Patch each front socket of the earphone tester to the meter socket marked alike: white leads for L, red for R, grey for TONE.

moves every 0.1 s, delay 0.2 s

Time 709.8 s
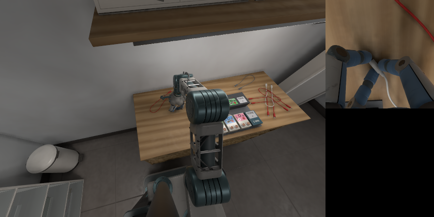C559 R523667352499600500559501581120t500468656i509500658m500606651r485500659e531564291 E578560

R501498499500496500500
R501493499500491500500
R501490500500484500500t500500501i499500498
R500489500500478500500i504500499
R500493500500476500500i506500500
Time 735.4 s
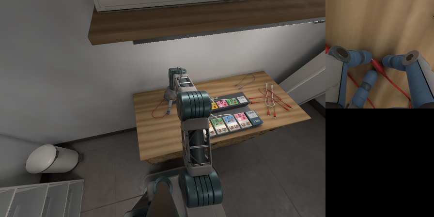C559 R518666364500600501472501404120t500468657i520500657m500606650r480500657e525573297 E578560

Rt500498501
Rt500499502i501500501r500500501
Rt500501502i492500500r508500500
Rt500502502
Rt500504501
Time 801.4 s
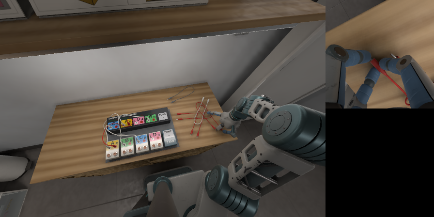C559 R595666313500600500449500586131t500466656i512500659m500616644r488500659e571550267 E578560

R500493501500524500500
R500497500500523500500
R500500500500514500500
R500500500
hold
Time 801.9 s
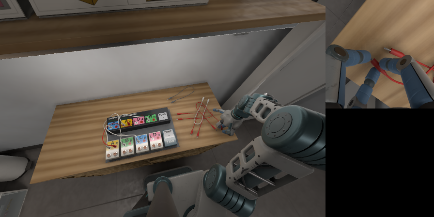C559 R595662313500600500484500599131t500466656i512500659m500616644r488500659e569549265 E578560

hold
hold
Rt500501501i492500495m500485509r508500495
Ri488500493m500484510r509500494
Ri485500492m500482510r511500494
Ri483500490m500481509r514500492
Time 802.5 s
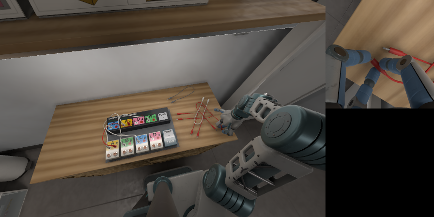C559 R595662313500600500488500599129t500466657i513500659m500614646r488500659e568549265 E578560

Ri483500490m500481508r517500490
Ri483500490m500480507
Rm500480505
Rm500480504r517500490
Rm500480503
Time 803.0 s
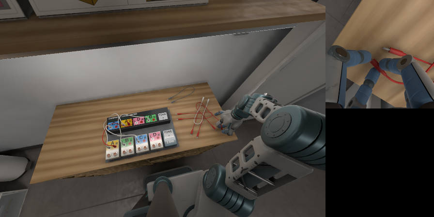C559 R595662313500600500488500599100t500467657i512500658m500585660r488500658e568549265 E578560

Rm500480502
hold
hold
Ri492500496m500496498r509500496
Ri488500494m500480498r513500494
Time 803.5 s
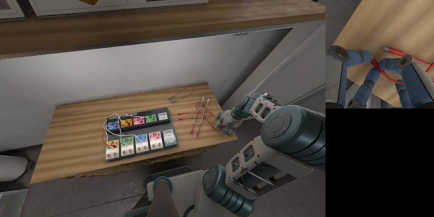C559 R595662313500600500488500599071t500467657i512500658m500557665r488500658e568549265 E578560

Ri485500493m500480498r515500493
Ri485500492m500482498r516500492
Ri484500491m500483497r517500490
Ri483500490m500484497
Rm500485497
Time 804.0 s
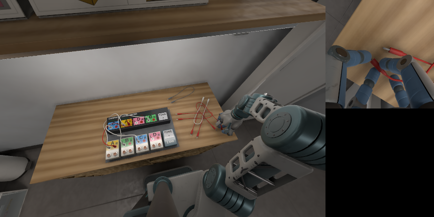C559 R595662313500600500488500599052t500467657i512500659m500538663r488500659e568549265 E578560

Rm500486497r517500490
hold
hold
Ri492500496m500490497r508500496
Ri488500494r512500494
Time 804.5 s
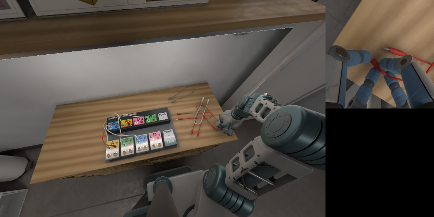C559 R595662313500600500488500599038t500467657i512500658m500524661r488500658e568549265 E578560

Ri484500491r516500491
Ri483500490m500486494r517500490
Rm500483493
Ri483500490r517500490
hold
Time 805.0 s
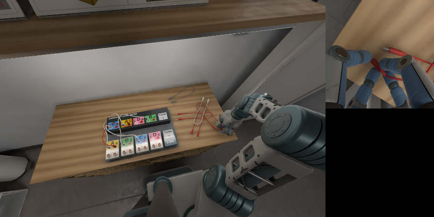C559 R595662313500600500488500599036t500467657i512500658m500522660r488500658e568549265 E578560

hold
hold
Rt500513502i491500496r509500496
Ri487500494r513500494
Rt500515500i484500492r516500492
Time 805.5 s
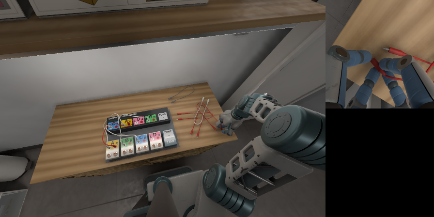C559 R595662313500600500488500599034t500467657i512500658m500520660r488500658e568549265 E578560

Rt500511498i483500491r517500491
Ri483500490r517500490
Rt500512496
hold
hold
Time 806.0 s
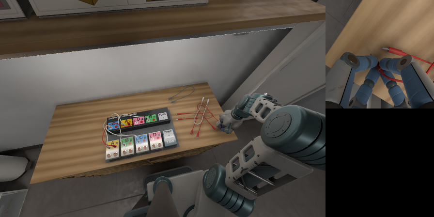C559 R595662313500600500488500599014t500482659i512500659m500515658r488500658e568549266 E578560

Rt500506497i492500496r508500496
Rt500508495i488500494r512500494
Rt500511493i483500491r516500492
Rt500513491i483500490r517500490
Rt500513492
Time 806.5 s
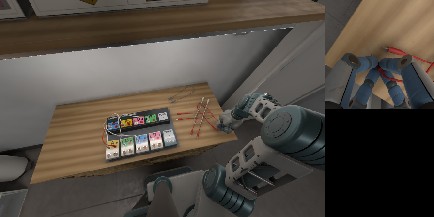C559 R595662313500600500488500599012t500483659i513500658m500515658r488500658e568549266 E578560

Rt500506497i487500493m500488494r513500493
R500501500t500517491i470500480m500471481r530500480
Rt500527482i457500464m500458465r543500464
R500502500t500529480i455500460m500457462r545500460
Rm500458463r544500461
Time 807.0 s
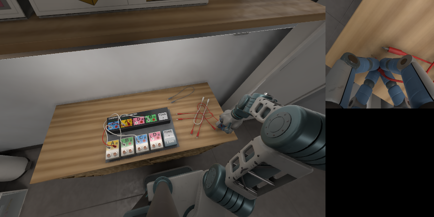C559 R595662313500600500488500599008t500486656i512500658m500513657r489500658e568549266 E578560

Ri456500461
R500502501
R500499501
R500495501
R500490501t500526482i456500462m500459465r543500462
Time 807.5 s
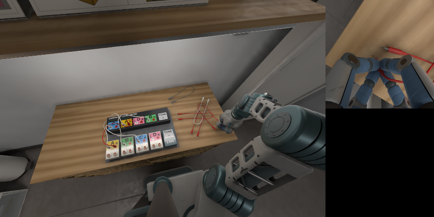C559 R595661313500600500488500599006t500487655i512500658m500512657r489500658e568549266 E578560

R500485500t500521486i462500470m500465473r537500470
R500484500t500518489i466500475m500469477r534500475
R500484500
R500484500
R500486499
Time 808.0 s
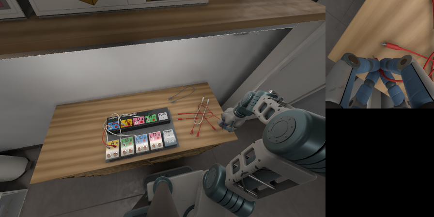C559 R595655313500600500488500599005t500488655i512500658m500512657r489500658e567547262 E578560

R500492499
hold
hold
R497496509502501500500
R495491519505501499500
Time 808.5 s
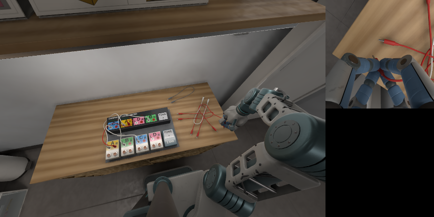C559 R595651313500600500488500599005t500488655i512500658m500512657r489500658e565546260 E578560

R491486530508500498500
R489482538511500497500
R487477545515500496500e485498501
R485472547518500496500e483497497
R482465543522500495500
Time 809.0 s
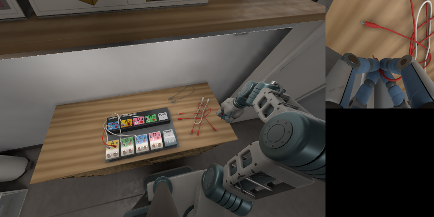C559 R591644327503599513489487599005t500488655i512500658m500512657r489500658e563546261 E578560

R482458535525500494500t500521486i462500470m500465473r538500470
R480452525528500494500t500524484i459500466m500461469r541500466
R480448516529500493500i459500467m500462470r540500467
R484444504529500493500t500520488i464500473m500467475r536500473
R489442493527499494500t500518489i466500475m500469477r534500475
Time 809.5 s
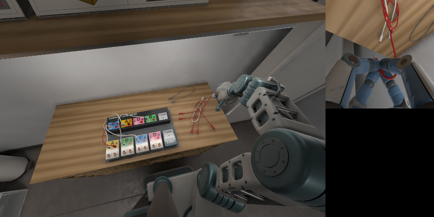C559 R582623347513584553486448584005t500488655i512500658m500512657r489500658e552543251 E578560

R497443483516499496500t500520488i464500473m500467475r536500473
R504446476505500499500t500523485i460500468m500463471r539500468e487507463
R509449470499500501500t500525482i457500463m500460466r542500463e490508470
R514452464497500501500t500527481i456500461m500458464r544500461
R516453462
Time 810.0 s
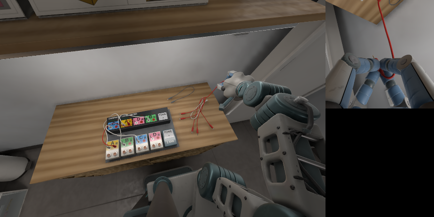C559 R579593341518563576481427565005t500488655i512500658m500512657r489500658e542543226 E578560

R516453463497500500500t500526482
R515451465
R514449468498500501500
R513446473
R511445479
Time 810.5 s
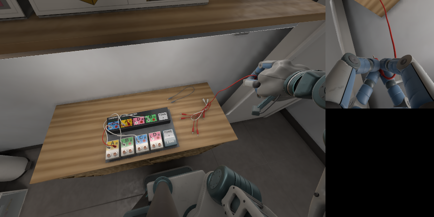C559 R586567322518565574481428567005t500488655i512500658m500512657r489500658e542547215 E578560

R509445486500500500500
R507447491
R505455494
R505465496
R503474498
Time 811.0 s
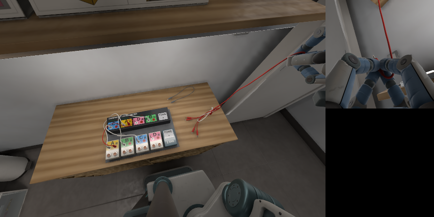C559 R590539314518565574481428567005t500488655i512500658m500512657r489500658e563543215 E578560

R502481498
R500489499
R500496500501500500500
Rt500524484i458500465m500461468r542500465
R501500500t500520488i464500473m500467475r535500473
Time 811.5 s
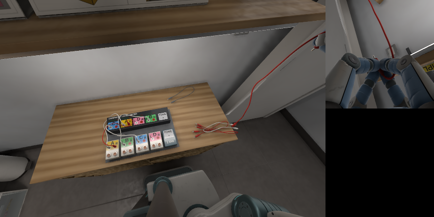C559 R591528312518565574481429567005t500488655i512500658m500512657r489500658e577542221 E578560

Rt500518489i466500475m500469477r534500475
hold
hold
hold
hold
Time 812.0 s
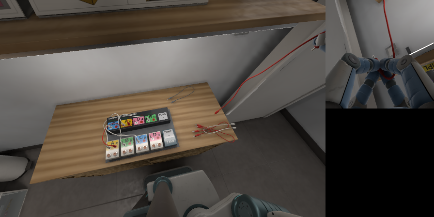C559 R591528312518565574481428567005t500488655i512500658m500512657r489500658e576542221 E578560

hold
hold
hold
hold
hold
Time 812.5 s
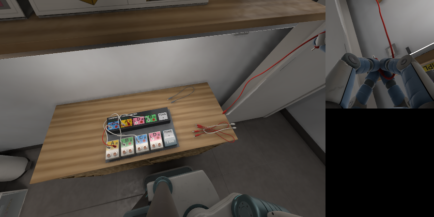C559 R591528312518565574481428567005t500488655i512500658m500512657r489500658e576542221 E578560

hold
hold
hold
hold
hold
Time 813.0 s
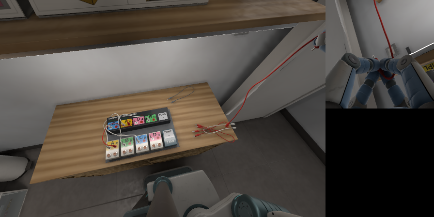C559 R591528312518565574481428567005t500488655i512500658m500512657r489500658e576542221 E578560

hold
hold
hold
hold
hold
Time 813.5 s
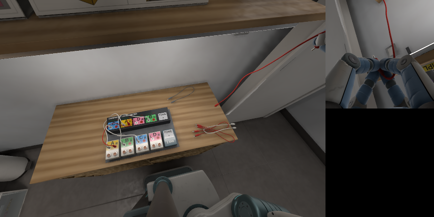C559 R591528312518565574481428567005t500488655i512500658m500512657r489500658e576542221 E578560

hold
hold
hold
hold
hold
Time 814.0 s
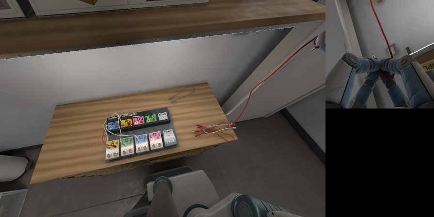C559 R591528312518565574481428567005t500488655i512500658m500512657r489500658e576542221 E578560

hold
hold
hold
hold
hold
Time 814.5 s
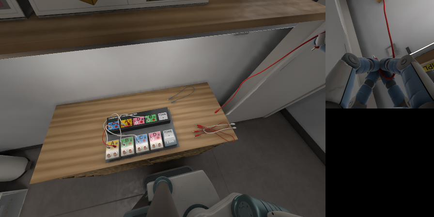C559 R591528312518565574481428567005t500488655i512500658m500512657r489500658e576542221 E578560

hold
hold
hold
hold
hold
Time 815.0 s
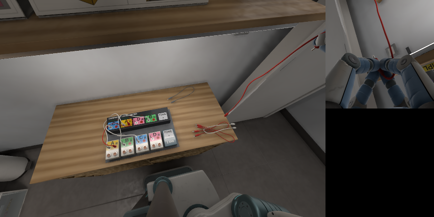C559 R591528312518565574481428567005t500488655i512500658m500512657r489500658e576542221 E578560

hold
hold
hold
hold
hold
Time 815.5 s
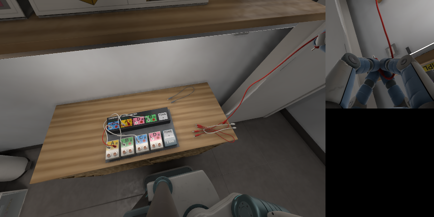C559 R591528312518565574481428567005t500488655i512500658m500512657r489500658e576542221 E578560

hold
hold
hold
hold
hold
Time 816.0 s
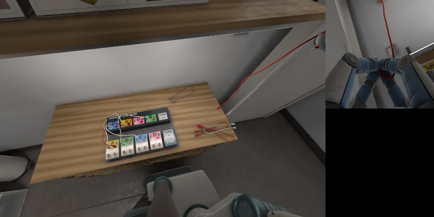C559 R591528312518565574481428567005t500488655i512500658m500512657r489500658e576542221 E578560

hold
R501501499
R502501498
R504503496
R505505493
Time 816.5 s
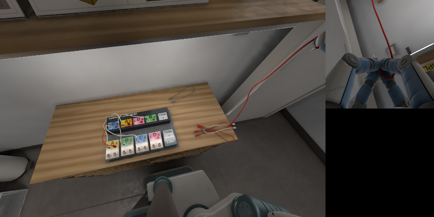C559 R592529312518565574481428567005t500488655i512500658m500512657r489500658e577542221 E578560

R506506490
R506507488
R506509487
R506509487499499499500
R506509486498497497500
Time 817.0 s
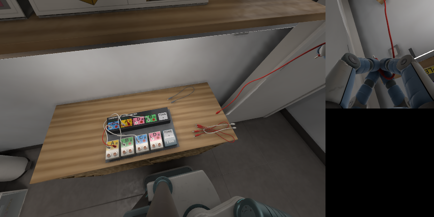C559 R594532308518564574481428567005t500488655i512500658m500512657r489500658e577542214 E578560

R507509486496494493500
R507509486491487484500
R506510486487480476500
R505510486485477472500t500520488i464500473m500467475r536500473
R504509486484476473500t500523485i460500468m500463471r539500468
